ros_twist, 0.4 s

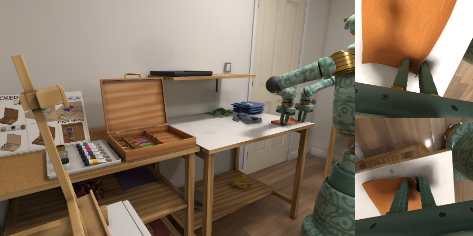R 435 -127 14, 6 0 -100, -100 -2 -6, 21. L 435 77 14, 6 1 -100, -100 -2 -6, 19. Base. Camera -474 1419 397, 85 -47 -23, -49 -87 0

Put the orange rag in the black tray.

right_twist: {linear: {x: 0.007, y: 0.001, z: 0.001}, angular: {x: 0.00, y: 0.00, z: -0.02}}
right_gripper: {position: 0.015}
left_twist: {linear: {x: 0.006, y: -0.002, z: 0.000}, angular: {x: 0.00, y: 0.00, z: 0.00}}
left_gripper: {position: 0.015}
cmd_vel: {linear: {x: 0.000, y: 0.000}, angular: {z: 0.000}}
